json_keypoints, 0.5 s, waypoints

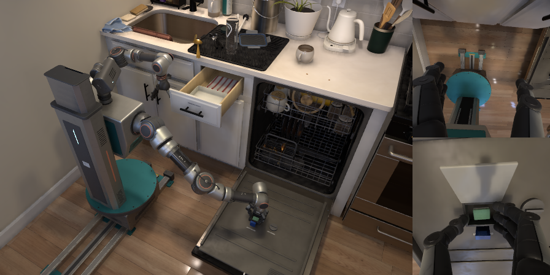R 219 -812 198, 0 0 -100, 3 -100 0, 47, tips 0 -34 145, 23 29 145, 0 30 147, -23 30 146. L 405 -90 661, 0 0 -100, 0 -100 0, 126, tips 0 76 145, 23 -74 147, 0 -74 147, -23 -74 147. Base. Camera -862 -1103 1801, 64 37 -67, 49 -87 -1
{"right": {"points": [218.8, -811.8, 318.0, 217.5, -778.6, 198.0, 219.6, -845.1, 198.0], "thumb": [0.0, -33.9, 145.2], "index": [23.0, 28.7, 145.5], "middle": [0.0, 30.3, 147.2], "ring": [-23.0, 30.4, 145.9]}, "left": {"points": [404.9, -89.9, 781.4, 404.9, -163.0, 661.5, 404.9, -16.9, 661.4], "thumb": [0.0, 75.7, 144.9], "index": [23.0, -74.0, 146.6], "middle": [0.0, -74.0, 146.6], "ring": [-23.0, -74.0, 146.6]}, "base": [0.0, 0.0, 0.000]}

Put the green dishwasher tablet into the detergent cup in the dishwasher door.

{"right": {"points": [225.3, -812.3, 342.0, 224.4, -785.4, 222.0, 225.6, -839.4, 222.1], "thumb": [0.0, -29.6, 144.2], "index": [23.0, 29.3, 147.0], "middle": [0.0, 27.6, 146.2], "ring": [-23.0, 28.5, 146.1]}, "left": {"points": [405.1, -90.3, 781.2, 405.1, -163.4, 661.3, 405.0, -17.3, 661.2]}, "base": [-0.1, 0.0, 0.000]}
